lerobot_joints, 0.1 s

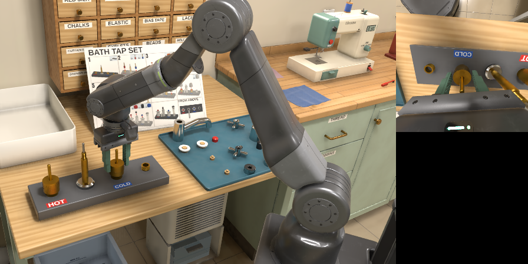R joints 2 45 78 0 56 -149, 603 -80 78, 0 0 -100, 54 84 0, 48. Torso joints 426. Camera 158 769 760, 22 -83 -51, -95 -30 9
{"j1.pos": 1.5, "j2.pos": 45.5, "j3.pos": 78.3, "j4.pos": -0.1, "j5.pos": 56.1, "j6.pos": -149.0, "grip.pos": 44, "t1.pos": 426.1}

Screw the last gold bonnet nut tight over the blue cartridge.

{"j1.pos": 1.5, "j2.pos": 45.4, "j3.pos": 78.3, "j4.pos": -0.1, "j5.pos": 56.2, "j6.pos": -149.0, "grip.pos": 7, "t1.pos": 426.1}
